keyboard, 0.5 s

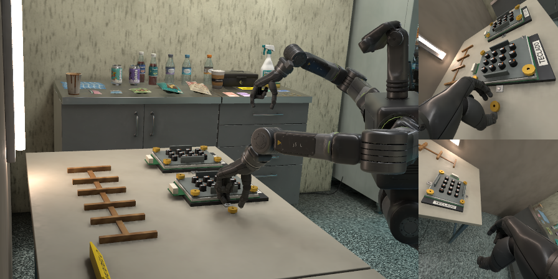R 228 381 2054, 0 100 0, -99 0 14, 35, tips 15 12 125, 15 81 125, 6 44 74, -10 40 66, -22 40 59. L 99 531 1405, 0 100 0, 79 0 -62, 35, tips 15 -22 124, 24 -71 125, 7 -72 126, -10 -40 66, -21 -39 60. Base. Camera 568, 2 25 97, 100 -6 0

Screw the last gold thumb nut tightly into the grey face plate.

L> f20 w2
